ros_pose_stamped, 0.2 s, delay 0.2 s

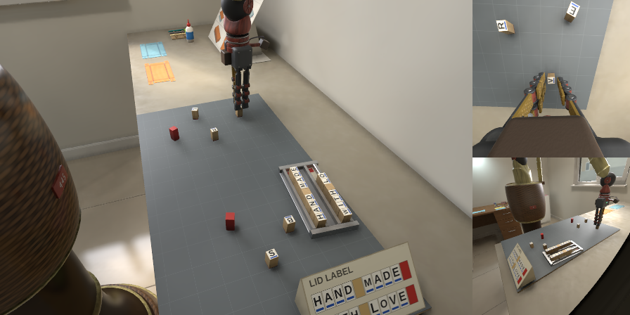R 603 388 66, 0 0 -100, -19 98 0, 28. Camera 443 -407 522, 14 75 -65, 98 -20 -2
pose: {position: {x: 0.6030, y: 0.3879, z: 0.0662}, orientation: {x: -0.098, y: 0.995, z: -0.002, w: 0.000}}
gripper: {position: 0.0275}

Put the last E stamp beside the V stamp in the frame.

pose: {position: {x: 0.6026, y: 0.3877, z: 0.0546}, orientation: {x: -0.098, y: 0.995, z: 0.001, w: 0.002}}
gripper: {position: 0.0135}
